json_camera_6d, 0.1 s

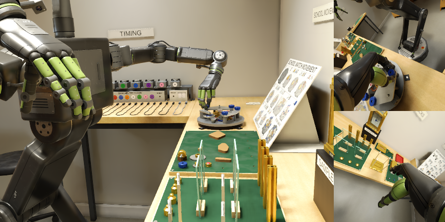R -172 -5 483, 5 98 22, 93 3 -36, 96, tips 15 -12 123, 21 106 124, 4 106 125, -13 107 122, -28 104 102. L 175 -27 1388, 5 98 21, 61 -19 77, 17, tips 15 -30 125, 23 -63 125, 6 -62 125, -10 -42 56, -22 -42 51. Base. Camera 344, -5 -98 -21
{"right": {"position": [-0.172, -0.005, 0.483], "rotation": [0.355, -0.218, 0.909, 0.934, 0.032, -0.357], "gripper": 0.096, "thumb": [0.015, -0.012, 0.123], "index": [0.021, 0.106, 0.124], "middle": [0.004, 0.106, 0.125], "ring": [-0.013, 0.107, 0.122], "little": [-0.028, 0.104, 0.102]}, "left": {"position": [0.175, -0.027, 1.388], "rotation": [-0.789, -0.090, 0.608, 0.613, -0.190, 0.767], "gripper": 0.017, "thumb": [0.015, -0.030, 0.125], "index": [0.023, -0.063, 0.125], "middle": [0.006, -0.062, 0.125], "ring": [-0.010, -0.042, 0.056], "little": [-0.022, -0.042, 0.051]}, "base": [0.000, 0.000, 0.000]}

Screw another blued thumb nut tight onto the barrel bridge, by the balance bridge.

{"right": {"position": [-0.173, -0.005, 0.483], "rotation": [0.355, -0.219, 0.909, 0.933, 0.031, -0.357], "gripper": 0.096, "thumb": [0.015, -0.012, 0.123], "index": [0.021, 0.106, 0.124], "middle": [0.004, 0.106, 0.125], "ring": [-0.013, 0.107, 0.122], "little": [-0.028, 0.104, 0.102]}, "left": {"position": [0.175, -0.028, 1.388], "rotation": [-0.834, -0.072, 0.547, 0.549, -0.205, 0.811], "gripper": 0.015, "thumb": [0.015, -0.030, 0.125], "index": [0.023, -0.064, 0.125], "middle": [0.006, -0.063, 0.125], "ring": [-0.010, -0.041, 0.056], "little": [-0.022, -0.042, 0.051]}, "base": [0.000, 0.000, 0.000]}
